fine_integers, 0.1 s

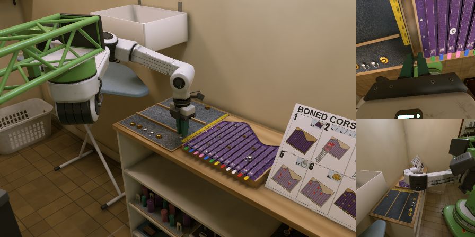R 678 -192 76, 0 0 -100, -40 -92 0, 15. Base. Camera -361 -617 752, 81 34 -48, 38 -93 -3
67781,-19224,7611,-30748,6340,83,1485,0,0,0

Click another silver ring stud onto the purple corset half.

66874,-24688,7675,-30755,6482,-39,0,-7,5,-1
